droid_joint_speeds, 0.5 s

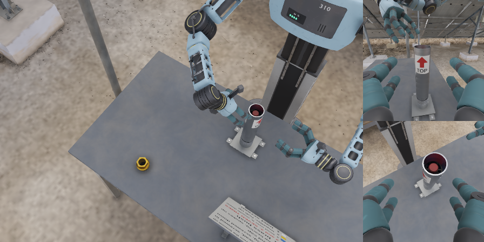R joints 59 21 -62 73 94 -105 -12, 428 -58 342, -53 29 -80, 47 88 0, 95, tips 19 -56 131, 19 55 131, -19 56 131, -19 -56 131. L joints 6 25 -8 74 115 -97 -12, 392 147 299, -13 -99 0, -99 13 0, 85, tips 18 50 131, 19 -51 131, -19 -51 131, -19 50 131. Torso joints 943. Base. Camera 1036 175 1477, -35 -29 -89, -59 81 -3

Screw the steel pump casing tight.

[0.29, -0.13, -0.40, 0.11, -0.05, 0.05, -0.30, 0.15, 0.000, 0.000, 0.000, 0.000, 0.000, 0.000, 0.000, 0.000, 0.000, 0.000, 0.000, 0.000, 0.00, 0.01, 0.01, 0.00, 0.00, -0.01, 0.00, 0.24, 0.000, 0.000, 0.000, 0.000, 0.000, 0.000, 0.000, 0.000, 0.000, 0.000, 0.000, 0.000, 0.000, 0.000, 0.000, 0.000]
